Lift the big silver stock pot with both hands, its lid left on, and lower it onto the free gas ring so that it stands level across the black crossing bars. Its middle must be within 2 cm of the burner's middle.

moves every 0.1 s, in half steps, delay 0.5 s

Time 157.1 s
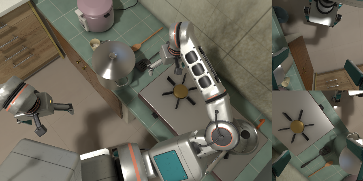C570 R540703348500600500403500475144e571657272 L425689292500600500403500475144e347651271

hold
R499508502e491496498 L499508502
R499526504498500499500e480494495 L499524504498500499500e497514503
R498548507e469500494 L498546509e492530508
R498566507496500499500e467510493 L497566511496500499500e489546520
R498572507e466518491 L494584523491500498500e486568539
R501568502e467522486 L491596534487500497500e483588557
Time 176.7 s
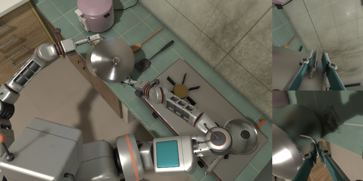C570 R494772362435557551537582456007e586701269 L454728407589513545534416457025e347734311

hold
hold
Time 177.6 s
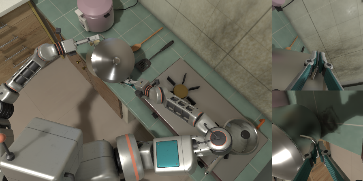C570 R494772362435557551537582456007e586701269 L454728407588515545537419455007e347733311

R503492495 L499496498497500497500
R507476490501500502500 L499496498492500492500
R514460482 L499496498486498487500
R520438476505500503500 L499492498482498482500
R527420470 L499494496478498479500
R526410468505500503500 L499498498475500476500
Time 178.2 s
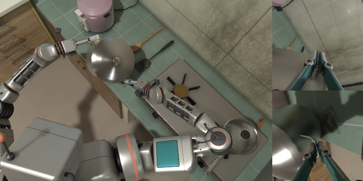C570 R494772362435557551537582456007e586701269 L454728407588515545537419455007e347732311

R525406470 L499498498472500475500
R522402473505500503500 L501496498472500475500
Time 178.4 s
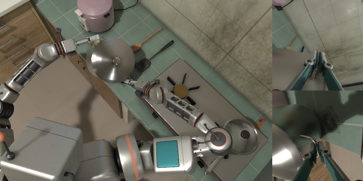C570 R495771361435557550537581456007e587701268 L454729407588515544536418456007e347733311

R518402476505500505500 L501496496470500475500
R515400481e499508452 L501498496470500475500
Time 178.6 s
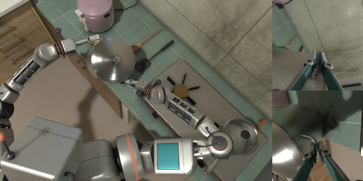C570 R496767359435557550537582456007e587701263 L454728407589514544533414460007e347733311

R513400486e498506463 L501496496473500477500
R508404492505500503500 L503496495475500478500
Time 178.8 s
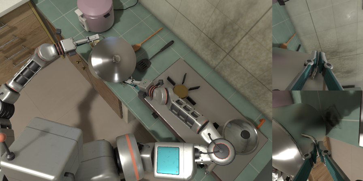C570 R498761357435556551537582457007e588702257 L454728407589512544528410466007e347735311

R505412495 L503498495476500480500
R501426498 L503498495481500483500
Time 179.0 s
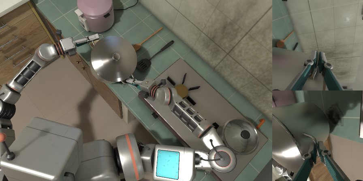C570 R500754355434556551537583457007e587702251 L454728407590509543522406474007e347736311

R498440501 L505498495485502485500
R497458503505502503500 L505496495491502490500
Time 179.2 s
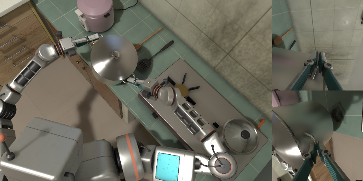C570 R501747353434554551536583458007e587702246 L454728407590507542516403482007e347738311

R497472505
hold
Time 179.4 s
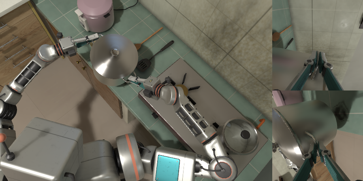C570 R502739352433554551536584458007e587702244 L454728408590504542510401489007e347739311

hold
L507496490
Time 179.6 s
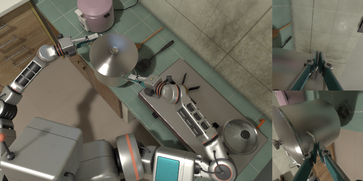C570 R503734352433554551535584458007e586702243 L454728408590502543505400495007e347740311

L507496490500502500500
hold
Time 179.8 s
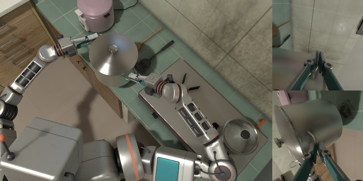C570 R503730351433554552535584459007e586701243 L453728408591501542502400498007e347741311

hold
hold
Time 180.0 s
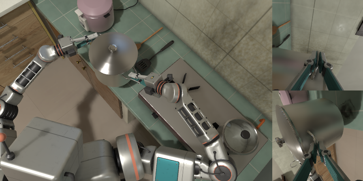C570 R503729352433553552535584459007e586701243 L453728408590500543501400499007e347741311

R499490502 L507492490
R501486502 L509488489
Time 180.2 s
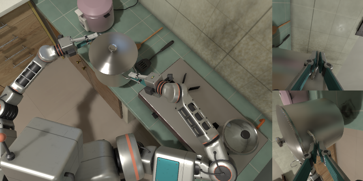C570 R503729352433553552535584459007e586701243 L453728408590500543501400500007e347741311

R508476500502498501500 L515478485
R518464497502496501500 L519468478500504500500
R536454494502492501500 L528456467502508499500
R554448491502488501500 L537450454502510499500
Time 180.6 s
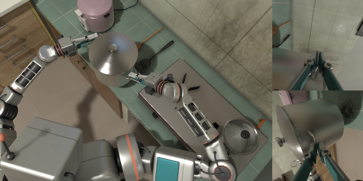C570 R503729352433553552535584459007e586701243 L453728408590501543501400500007e347741311

R573450488502484501500 L551452444502512499500
R589454483502482501500 L561458435501514498500
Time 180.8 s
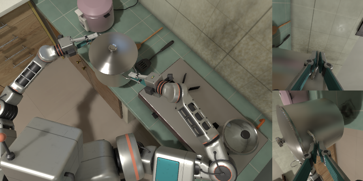C570 R503729352433553552535584459007e586701243 L453728408590501543501400500007e347741311

R598462481502480501500 L569464427501516498500
R602472479502480501500 L574474423499516498500
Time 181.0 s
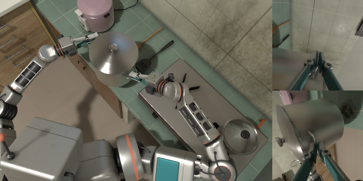C570 R504727352433553552535584459007e586701243 L454726408590501543501400500007e347740311

R605482481501480502500 L577482420500516500500
R604486479501480502500 L581488419502516499500
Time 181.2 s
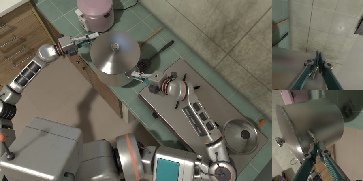C570 R507724351431553549536584460007e587703242 L456723405591501542501400500008e347737311

R604490479501480502500 L582490417502518499500
R604492479502480501500 L584494416502518499500
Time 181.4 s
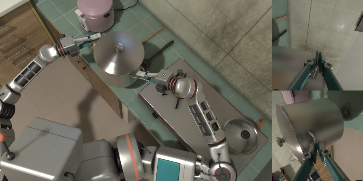C570 R514720349429553546539584462007e588706242 L460720402592501540501400500008e347735311

R604494479501480504500 L586494414502518499500
R604494479501480504500 L588496413502518499500
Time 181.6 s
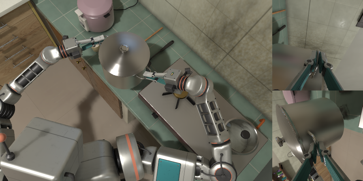C570 R522718348426553541541584465007e589708242 L465718397593501537501400500008e348733311

R604496479501480504500 L589496410502518499500
R600496480501480502500 L589498411501518498500
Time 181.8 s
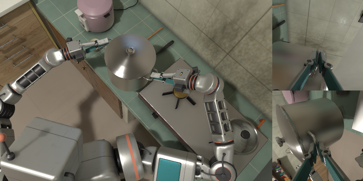C570 R531718346423553536543584467007e589709242 L470717392594501535501400501008e348732311

R595502482501480502500 L588504413501518498500
R586506482501482502500 L585508418501516498500
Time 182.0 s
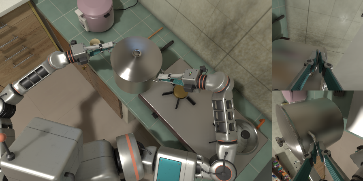C570 R539717344422553532545584470007e590710244 L476717386595501532501400501008e350731311

R570512482 L575514433
R551514483 L564516447
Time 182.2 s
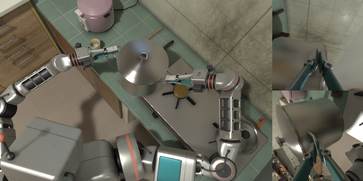C570 R548717343420553527547584473007e590710246 L482717380596501529501400500008e352730311

R529510486 L545514462
R512506490 L532510472
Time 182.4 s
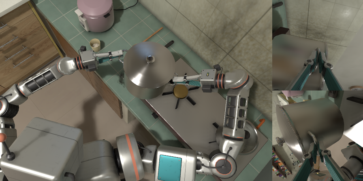C570 R557718341418553522548584476007e590710249 L488717375597501526501400500008e355729312

L521506479500506500500
hold
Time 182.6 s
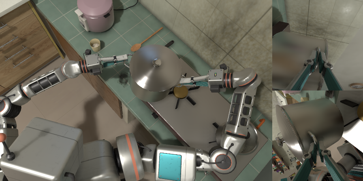C570 R565718339417553517550584479007e590709253 L494718369597501523501400500008e357730312

L514498484
hold
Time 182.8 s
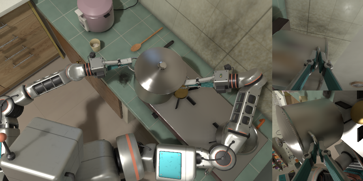C570 R570720338417553515550584480007e590709255 L498719366598501522501400500008e360730312

hold
R494496500 L511500487
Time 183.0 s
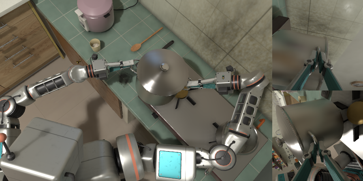C570 R573721337417553515550584481007e590709255 L500720364598501521500400500008e361730312

R494498500 L509504489
R496504499 L506508492
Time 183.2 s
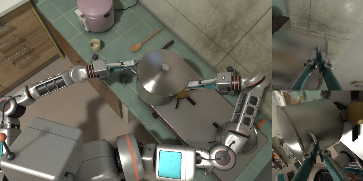C570 R573722337417553515550584480007e590709254 L501721364598501521501400501008e362731312

R498506501 L503510495
R498506501 L501510496
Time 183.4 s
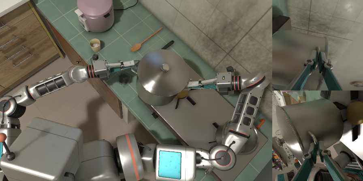C570 R573722337417553515550584480007e590709254 L501721364598501521501400501007e362730312

R499504498 L499510496
R499502498
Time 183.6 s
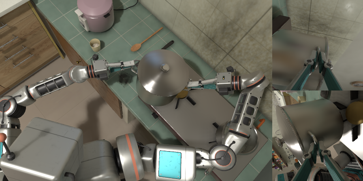C570 R573722337417553515550584480007e590709254 L501721364598501521501400501007e362730312

L501504496
L501502498
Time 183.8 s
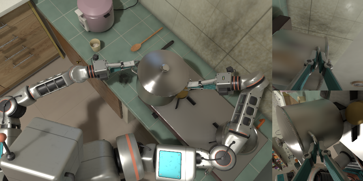C570 R573723337417553515550584480007e590709254 L501722364598501520501400501007e362731312

R500500500
hold
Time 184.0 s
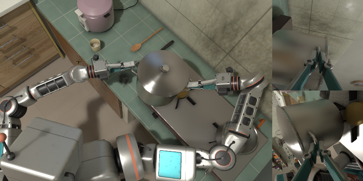C570 R573724337417553515550584480007e590709254 L501723364598501519501400501008e362733312

hold
hold
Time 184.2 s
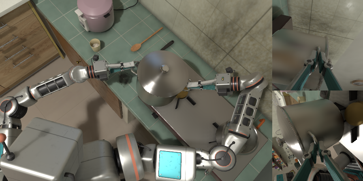C570 R573724337416553515550585481007e591710254 L500724364598501519501400500008e362734312

L501498498502502499524
hold
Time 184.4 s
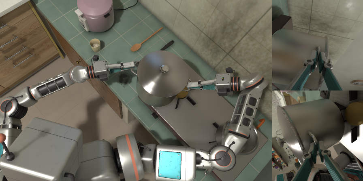C570 R573724337416553515550585481007e591710254 L500724364598501519500400500008e362734312

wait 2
R504502499
R508500498 L490500503
